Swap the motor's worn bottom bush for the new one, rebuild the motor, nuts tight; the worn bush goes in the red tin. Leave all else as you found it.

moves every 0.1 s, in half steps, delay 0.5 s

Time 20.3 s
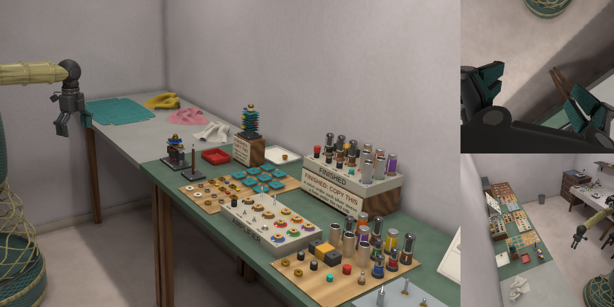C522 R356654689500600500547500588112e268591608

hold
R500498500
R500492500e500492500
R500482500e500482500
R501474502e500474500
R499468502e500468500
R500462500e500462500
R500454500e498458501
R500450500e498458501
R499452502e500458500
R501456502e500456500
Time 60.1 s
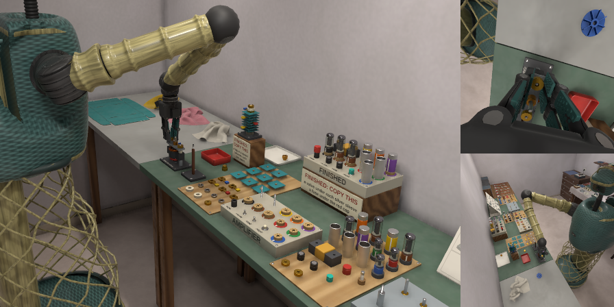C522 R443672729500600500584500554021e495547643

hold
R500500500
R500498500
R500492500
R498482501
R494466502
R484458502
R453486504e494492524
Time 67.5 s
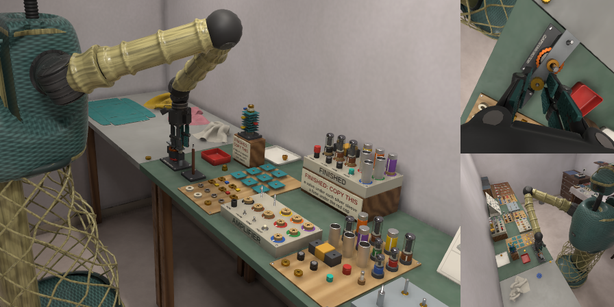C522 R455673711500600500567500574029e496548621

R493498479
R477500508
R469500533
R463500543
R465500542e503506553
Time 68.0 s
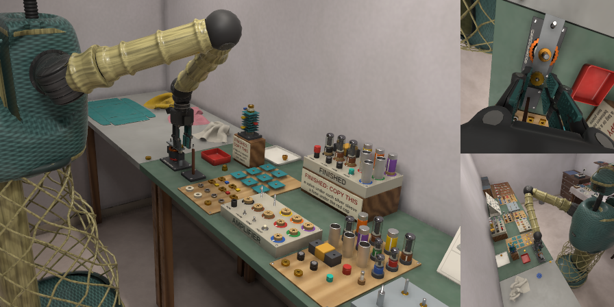C522 R457673708499600500584501554030e496548616

R486500533e503508534
R506500517
R521498494
R527498470
R533500458
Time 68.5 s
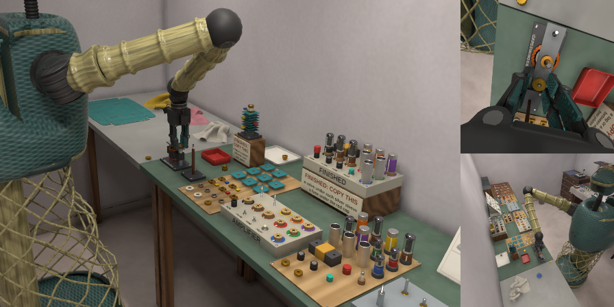C522 R453673712501600500584499554030e496547622

R533500458
R512500468
R491498482
R477500506
R471500530
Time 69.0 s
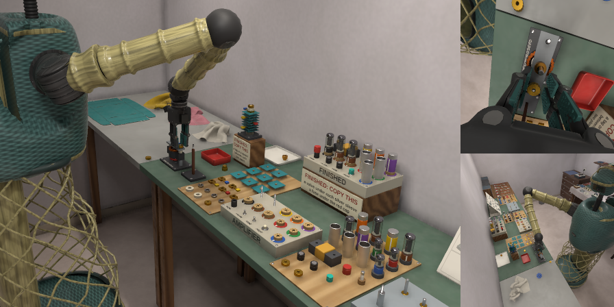C522 R455673713500600500584501554030e496548622

R465498542
R465498542
R484498533e503508534
R507500519
R523500494
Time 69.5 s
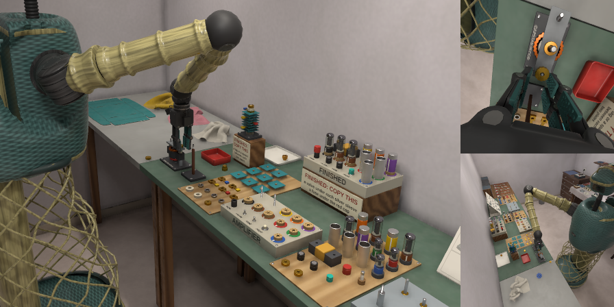C522 R457673707500600500584500554030e496547616

R527500470
R533500460
R533500458
R512500468
R491498482
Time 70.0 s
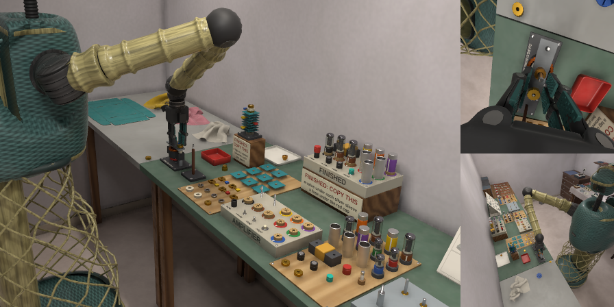C522 R452672716501600500584500554029e496548627

R477498506
R471498530
R463500543
R466500544
R484500533
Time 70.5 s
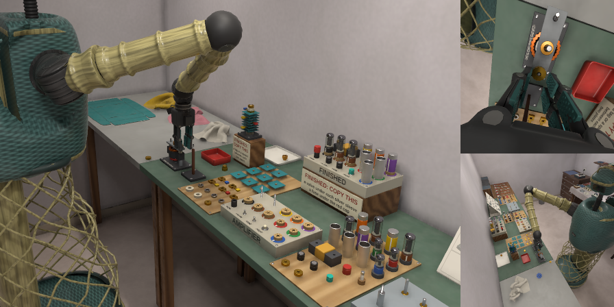C522 R458672707499600500584500554029e496548614

R505500519
R513498511
hold
hold
R515500486e503506470
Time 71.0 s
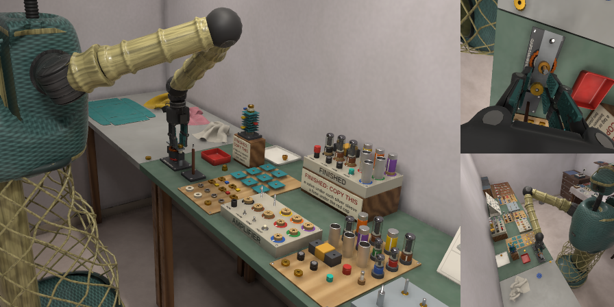C522 R452672714501600500584499554030e496547625

R526500466
R536500456
R530500457
R510500468
R490498486
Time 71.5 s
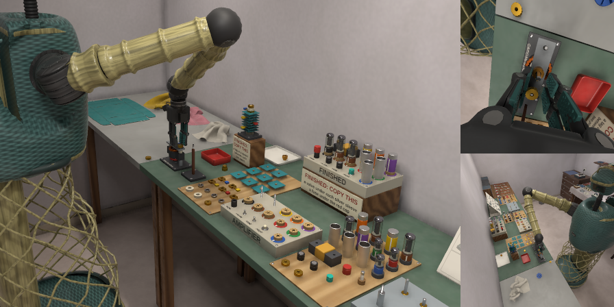C522 R453672716500600499584501554030e496547627

R476498510
R469498533
R463500543
R465500542
R485500531
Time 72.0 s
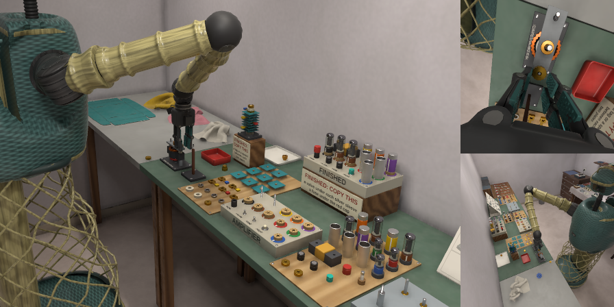C522 R458672707499600500584500554029e496548614

R508500516
R523498492
R529500468e503508448
R535500458e502508435
R531500459
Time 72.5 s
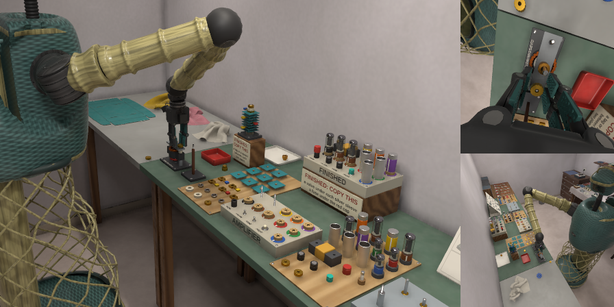C522 R452672714501600500584499554030e496547625

R510500468
R490500484
R476498510
R469498533
R463498543
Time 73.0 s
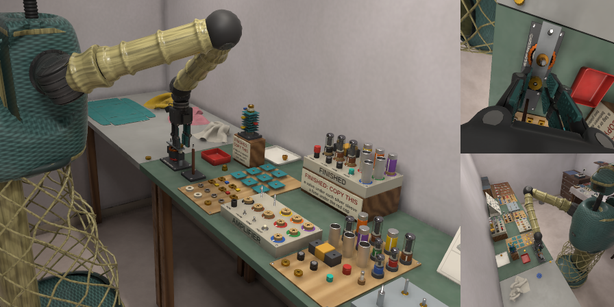C522 R457672710499600500584501554030e496548618

R465500542
R488500532
R508500516
R523498492
R529500468
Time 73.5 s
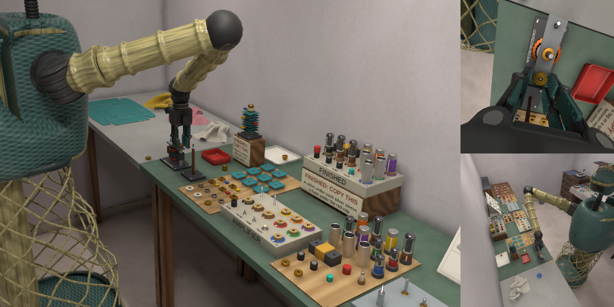C522 R455672709501600500584499554030e496547619

R533500458e500508438
R531500459
R510500468
R490498484
R476498510
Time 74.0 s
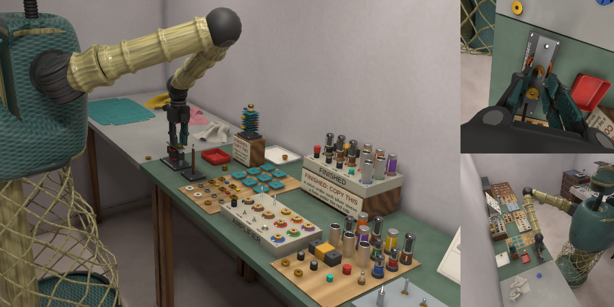C522 R453672715500600499584500554030e496547625

R469498533
R463500543
R467500542
R490500532
R510500516
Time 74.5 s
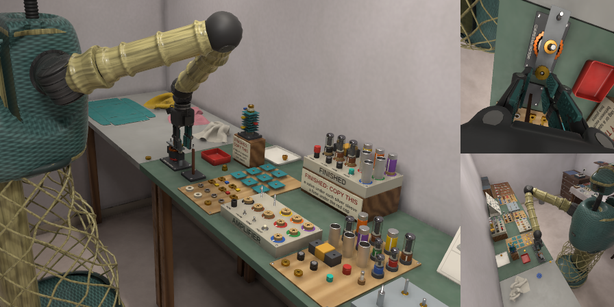C522 R458672706499600500584500554029e496548613

R522498490
R524500471
R514500474
R500500485
hold
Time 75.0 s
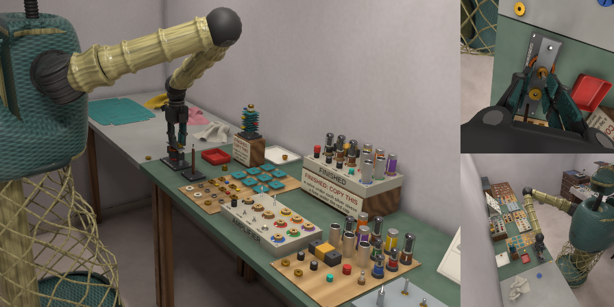C522 R452672716501600500584500554029e496547626

hold
hold
R499500498500500500481
hold
hold
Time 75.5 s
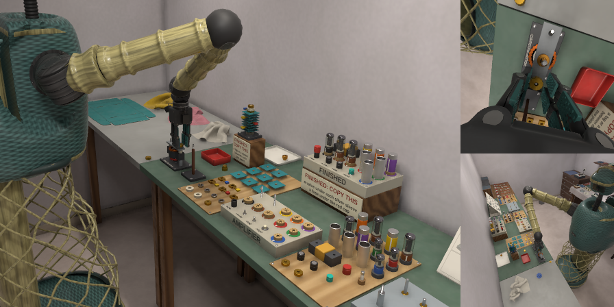C522 R455672711500600500584500554029e496547620

hold
R500498500
R500494500
hold
hold
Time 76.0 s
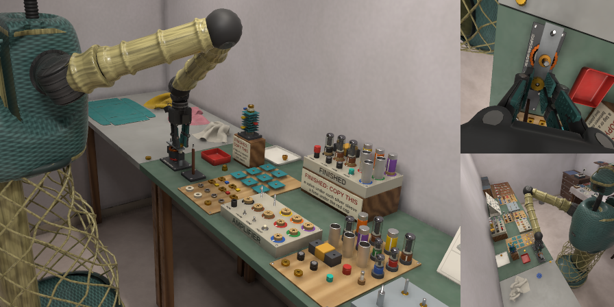C522 R455672711500600500584500554020e496547620

hold
R499492502
R500482500e497496490
R504464499e494488479
R513456495
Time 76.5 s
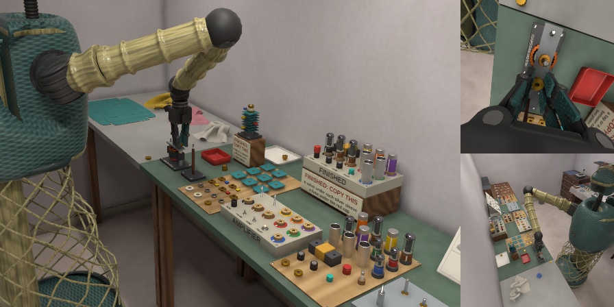C522 R455671711500600500584500554020e496547620

R543480483
R573512473
R590528464
R592532464
R586536465
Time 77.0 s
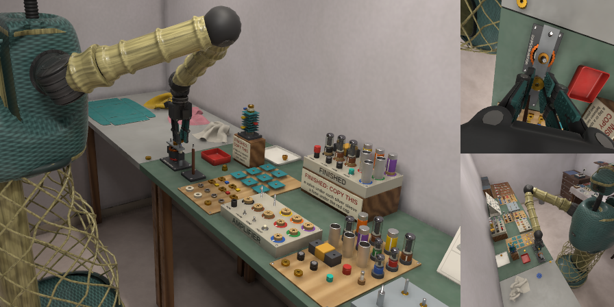C522 R456666711500600500584500554020e495545617

R581544469
R560564476
R537584484e515548502
R515580494
R502566499
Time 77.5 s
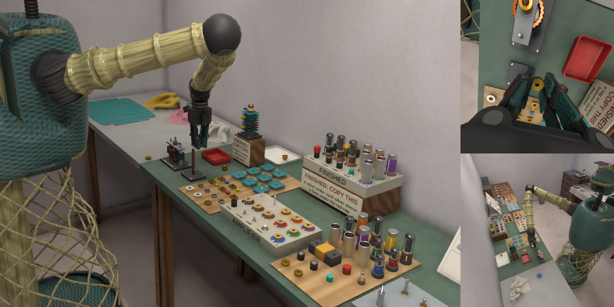C522 R477670702499600500584501554020e495549603

R496544501
R498526501
R501512502
R498506501
R498502501
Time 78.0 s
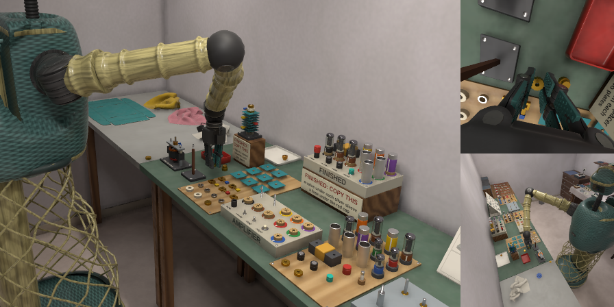C522 R489689698499600500584501554020e497560600

hold
hold
R498500501500500500512
hold
hold
